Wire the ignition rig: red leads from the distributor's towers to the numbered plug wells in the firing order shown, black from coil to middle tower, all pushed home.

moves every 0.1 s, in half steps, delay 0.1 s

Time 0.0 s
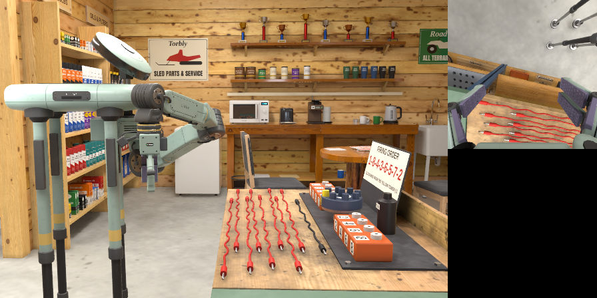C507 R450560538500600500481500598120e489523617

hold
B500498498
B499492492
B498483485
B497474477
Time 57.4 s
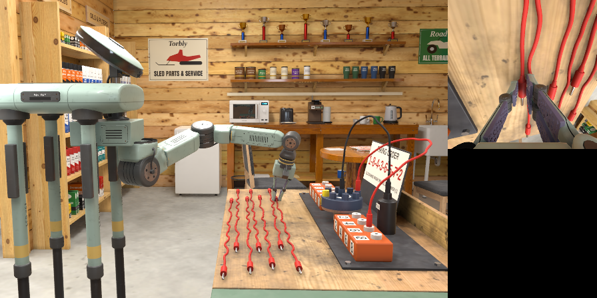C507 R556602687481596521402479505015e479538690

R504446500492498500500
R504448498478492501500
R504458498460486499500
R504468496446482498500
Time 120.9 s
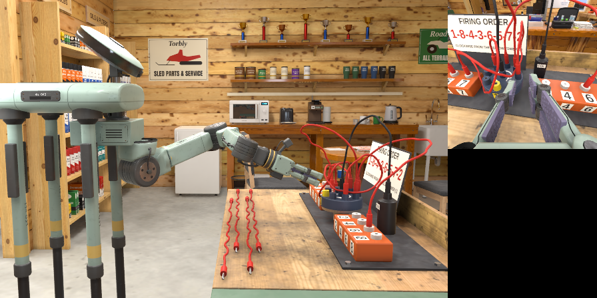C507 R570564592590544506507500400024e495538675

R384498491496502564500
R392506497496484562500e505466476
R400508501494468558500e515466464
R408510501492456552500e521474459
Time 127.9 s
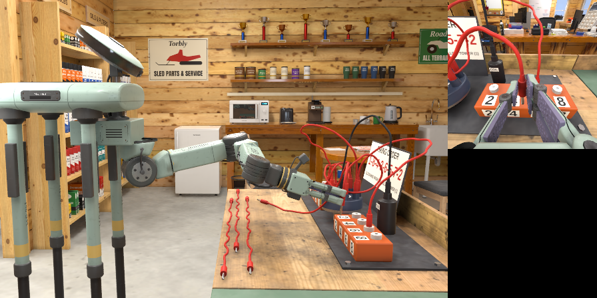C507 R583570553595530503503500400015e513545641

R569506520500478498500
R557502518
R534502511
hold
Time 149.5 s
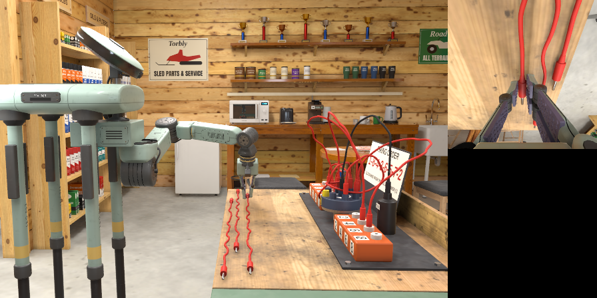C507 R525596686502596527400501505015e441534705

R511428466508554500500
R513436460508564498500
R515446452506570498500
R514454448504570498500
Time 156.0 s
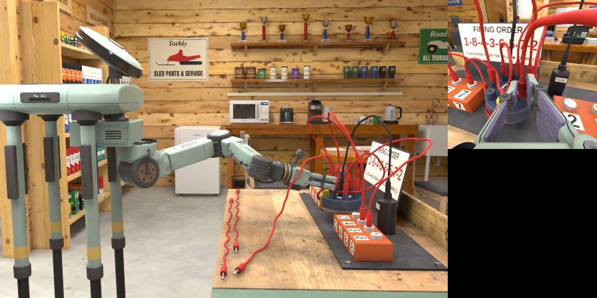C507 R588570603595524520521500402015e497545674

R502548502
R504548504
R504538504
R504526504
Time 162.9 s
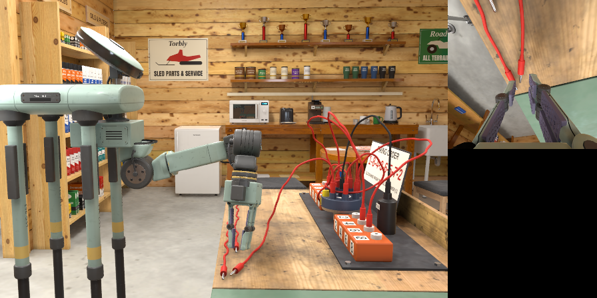C507 R510588506491597476593500464024e514541610

R509568526498512500500
R504554514
R500534504500502500500
R500522500
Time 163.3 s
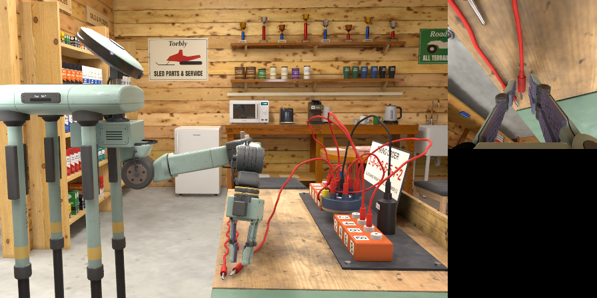C507 R511600510489596476591500458024e515547615

R500512500
hold
hold
hold
R500500500500500500476
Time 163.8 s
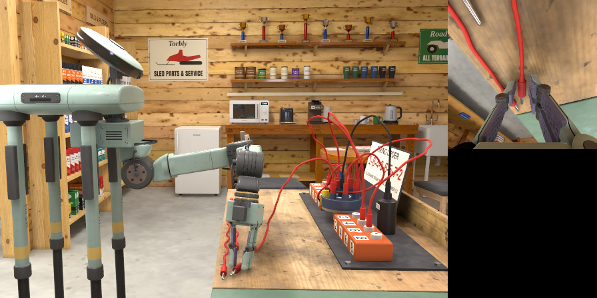C507 R511602510489596476591500458024e516549615

hold
hold
hold
hold
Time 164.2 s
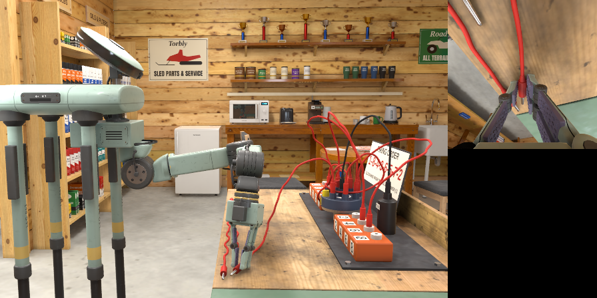C507 R511602510489596476591500458016e516549615

hold
R500494500
R502468502e496478502
R508438508502506498500
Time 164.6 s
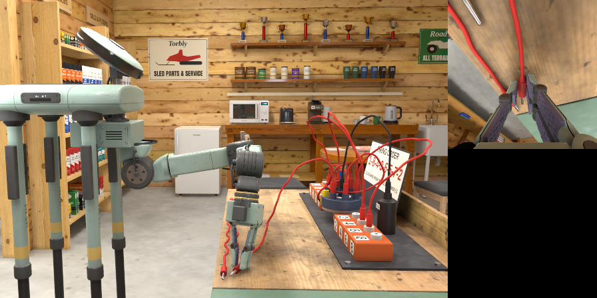C507 R511601510489596476591500458015e516548615

R521412523510524494500
R533404539518544489500e486448484
R548410555520558485500e486448486
R562422568519566481500e488458498
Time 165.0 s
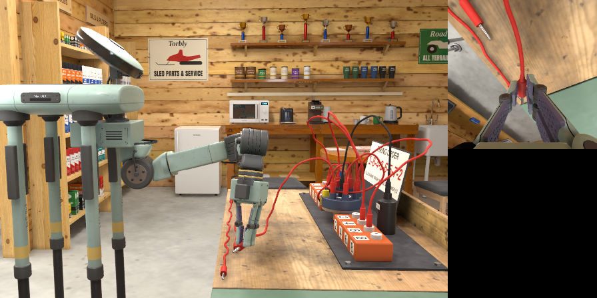C507 R514586514490598483583499444015e514540614

R579442586519568479500e491468522
R587458593517566477500e493474540
R589472597515564474500e494478556
R583482590513562466500e492480564
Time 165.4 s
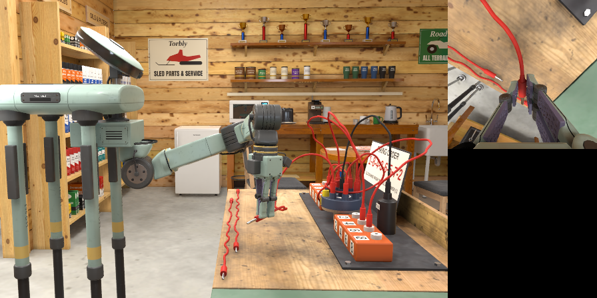C507 R529573530499600498549499413015e512533617

R570490574513558460500e490486570
R562492560509556454500e486486576
R557494550505552450500
R555494548500548446500
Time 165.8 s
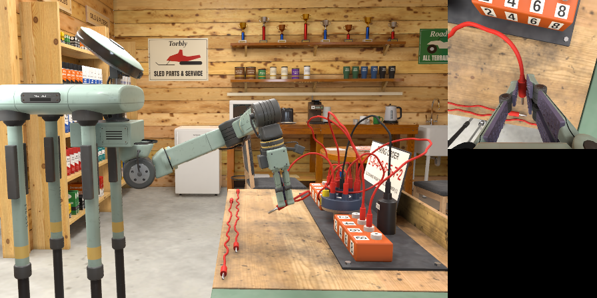C507 R544570546526597501509499400015e510530632

R555496546494542444500e487540604
R557494546490534440500e483556611
R567496550486522436500
R576494554484506434500
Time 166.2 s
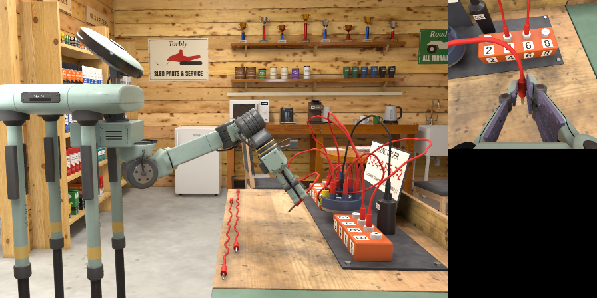C507 R556569556560579486478499402015e506536653

R584498552486484438500
R589504547490464446500
R595510537497446456500
R597512529499440466500
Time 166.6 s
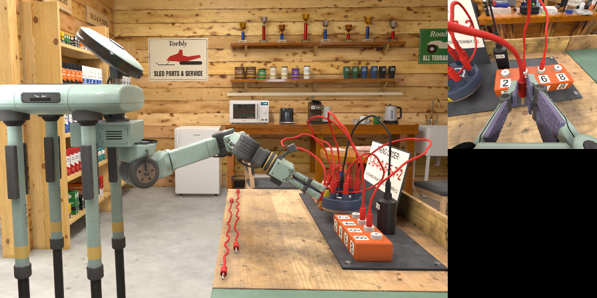C507 R572569566588545487485500401015e504543664

R599510525501450474500
R595508523502466484500
R579506522500482492500
R556504514500492498500
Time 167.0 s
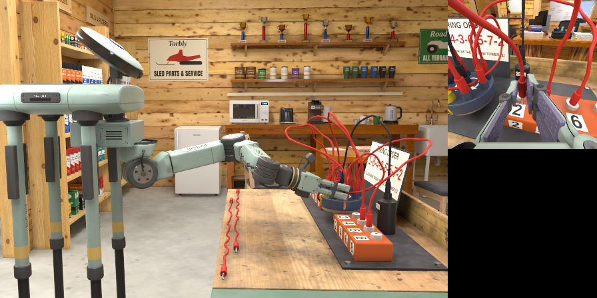C507 R592571572594528518518500402015e511547648

R530502507
hold
hold
hold
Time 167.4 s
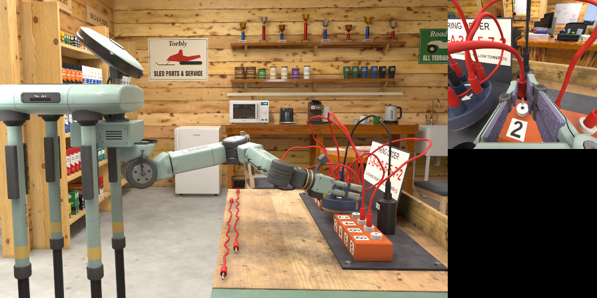C507 R600572574594527521522500402015e512548646

hold
R500508500
R502516498
R502524498
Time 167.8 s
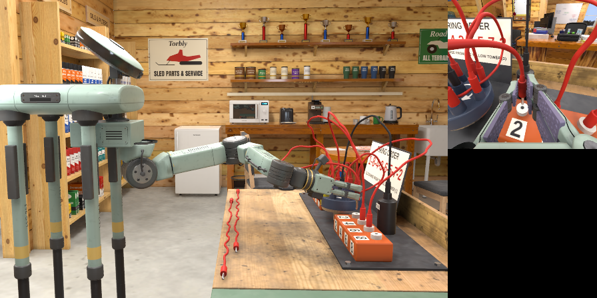C507 R600572574594527521522500402015e512548646

R500528498
R500534500
R500542500
R502544500
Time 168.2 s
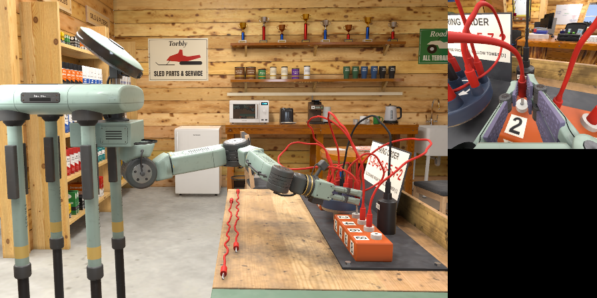C507 R599577574594526521522500402015e513551646

R500540500
R502548500e502514498
R502550500
R502538500
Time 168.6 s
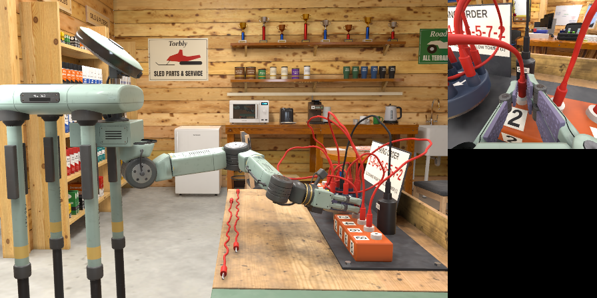C507 R599582574595524521522499402015e513554645

R502540500
R502530500
R502518500
R502508500
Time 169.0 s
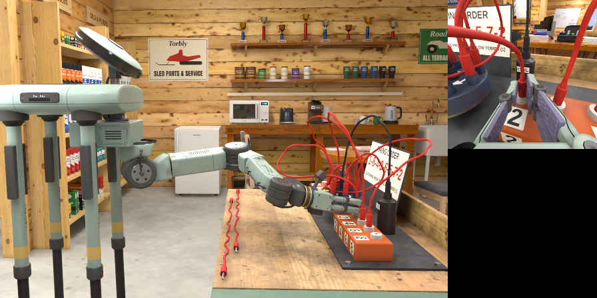C507 R599583574595523521522499402015e513554645

R502500500
R502498500
R502498500
hold
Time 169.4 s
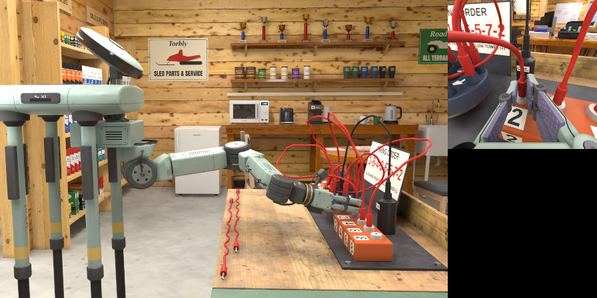C507 R599582574594526521522500402015e513554645

hold
hold
R502498500500500500510
R502498500500500500509
hold
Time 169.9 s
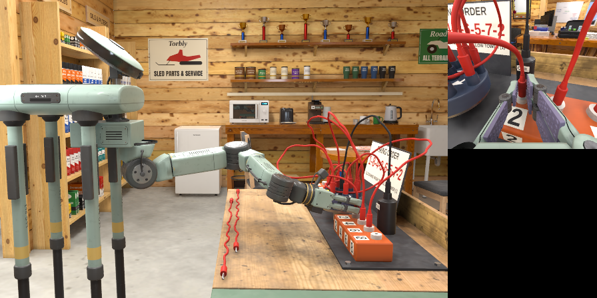C507 R600582574594527521522500402015e513553645

hold
hold
hold
R486496496
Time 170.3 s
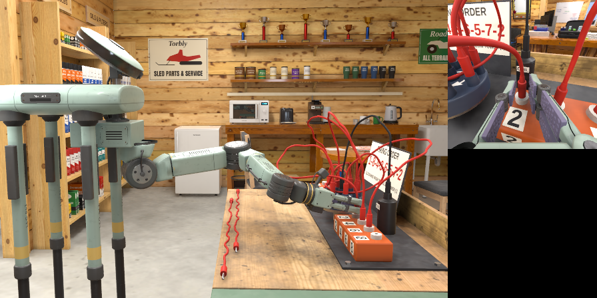C507 R600582574594527521522500402024e513553645

R462488491
R434474486500506502500
R413460481498514504500
R411450479498528512500
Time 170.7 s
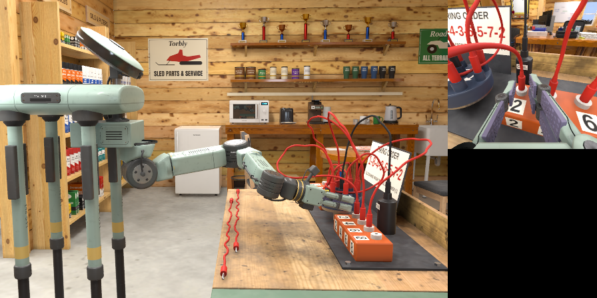C507 R590579571594528518519500402024e512552647

R417446478499544522500
R419446482501552534500e451454587
R416452484503548544500
R412460487506532552500
